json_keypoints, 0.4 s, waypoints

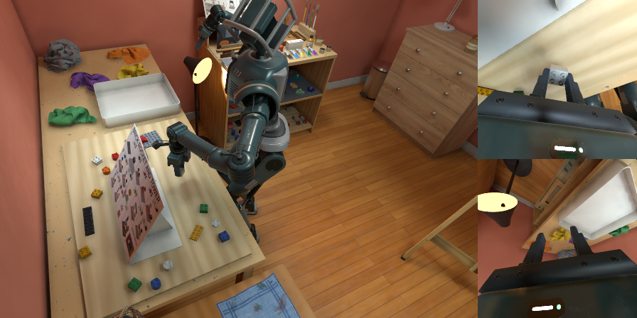R 309 -413 288, 47 -12 -88, 25 97 0, 50. L 347 331 97, 2 0 -100, -29 -96 0, 31. Base. Camera 200 1192 1037, -8 -70 -71, -100 3 7
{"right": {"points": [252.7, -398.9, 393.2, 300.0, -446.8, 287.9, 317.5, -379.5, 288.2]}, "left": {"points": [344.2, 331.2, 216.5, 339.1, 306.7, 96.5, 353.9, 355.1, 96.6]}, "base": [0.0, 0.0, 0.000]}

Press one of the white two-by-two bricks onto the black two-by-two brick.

{"right": {"points": [252.7, -399.1, 393.0, 300.0, -446.9, 287.7, 317.6, -379.6, 288.0]}, "left": {"points": [440.1, 216.2, 210.3, 435.8, 208.3, 90.2, 448.0, 224.8, 90.4]}, "base": [-0.1, 0.1, 0.000]}
